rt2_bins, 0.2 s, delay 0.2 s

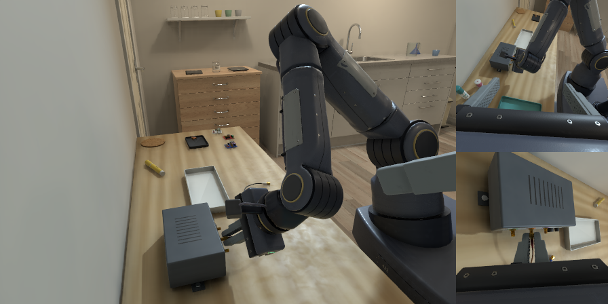R 474 -187 49, 40 -58 -71, -3 -78 63, 7. L 375 112 332, 2 -83 -56, -99 -8 8, 110. Camera 606 258 431, -27 -88 -39, -95 30 -3

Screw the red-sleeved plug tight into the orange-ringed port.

0 128 126 128 188 125 129 254 128 128 128 128 128 128 0
